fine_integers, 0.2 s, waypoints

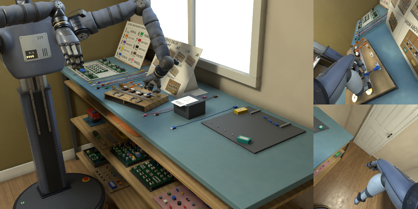R 435 73 1168, 0 0 -100, 100 0 0, 96, tips 15 -12 123, 21 106 124, 4 106 125, -13 107 122, -28 104 102. L 227 541 859, -7 0 -100, 95 29 -6, 7, tips 17 -32 106, 18 -63 108, 7 -44 71, -10 -41 61, -22 -40 56. Base. Camera 1741 -338 1544, -79 47 -40, 53 85 -5
43492,7325,116782,-22218,-22207,10,9600,1493,-1206,12305,2112,10566,12424,394,10633,12532,-1255,10669,12163,-2816,10436,10223,22686,54057,85925,-18351,-24845,631,674,1747,-3152,10621,1781,-6254,10753,662,-4398,7100,-1023,-4077,6145,-2198,-4006,5564,0,0,0

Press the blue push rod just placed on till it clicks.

43481,7322,116788,-22217,-22207,4,9600,1492,-1200,12307,2113,10562,12425,393,10631,12533,-1256,10666,12164,-2816,10434,10224,22820,54781,86603,-17380,-25581,479,714,1744,-3148,10612,1774,-6251,10744,579,-4374,7356,-1022,-4080,6310,-2193,-4056,5717,-17,0,0
